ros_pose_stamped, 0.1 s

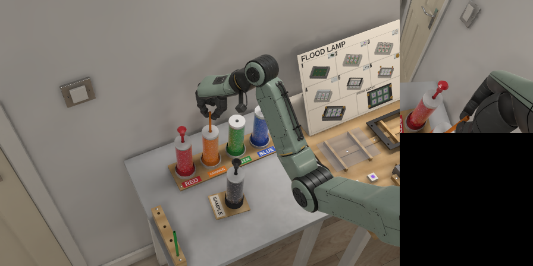R 680 300 254, 4 6 -100, 60 80 8, 0, tips 19 43 149, 22 65 150, 8 53 78, -13 50 69. Camera -217 495 1339, 60 -11 -79, -21 -98 -2
pose: {position: {x: 0.6802, y: 0.2997, z: 0.2544}, orientation: {x: 0.318, y: 0.947, z: 0.036, w: 0.011}}
gripper: {position: 0.0000}
thumb: {thumb_x: 0.0193, thumb_y: 0.0431, thumb_z: 0.1486}
index: {index_x: 0.0220, index_y: 0.0654, index_z: 0.1503}
middle: {middle_x: 0.0082, middle_y: 0.0533, middle_z: 0.0781}
ring: {ring_x: -0.0135, ring_y: 0.0504, ring_z: 0.0689}

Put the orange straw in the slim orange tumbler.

pose: {position: {x: 0.6803, y: 0.2998, z: 0.2253}, orientation: {x: 0.319, y: 0.947, z: 0.037, w: 0.012}}
gripper: {position: 0.0002}
thumb: {thumb_x: 0.0203, thumb_y: 0.0499, thumb_z: 0.1468}
index: {index_x: 0.0227, index_y: 0.0593, index_z: 0.1480}
middle: {middle_x: 0.0082, middle_y: 0.0531, middle_z: 0.0784}
ring: {ring_x: -0.0134, ring_y: 0.0505, ring_z: 0.0688}
